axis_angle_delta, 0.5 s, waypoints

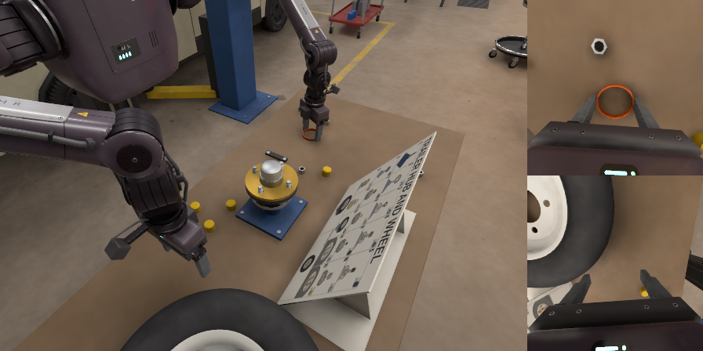R 457 -256 148, 0 1 -100, -100 3 0, 90. L 412 395 13, 0 0 -100, 88 -48 0, 65. Base. Camera 763 -406 664, -41 57 -71, 83 55 -4

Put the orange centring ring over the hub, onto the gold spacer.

right position: 0.0 0.0 0.0
left position: 0.4 -2.3 8.4; rotation: -0.09 -0.23 -0.97 0.8; gripper: 5.5
base: 0.0 0.0 0.0
